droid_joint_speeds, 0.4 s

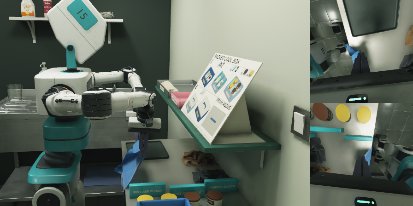R joints 110 58 -110 120 -75 75 -28, 378 -201 167, -4 17 -98, -100 5 5, 2. L joints 93 29 -100 113 -87 72 -4, 369 36 119, -4 -17 -98, 100 3 -5, 3. Torso joints 402. Base. Camera 304 -1348 673, 10 97 -24, 99 -10 1

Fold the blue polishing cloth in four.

[-0.07, -0.01, -0.10, 0.02, -0.53, -0.36, 0.09, 1.00, -0.01, -0.03, -0.16, -0.02, -0.55, -0.18, 0.11, 1.00, -0.001, 0.000, 0.000, 0.000]
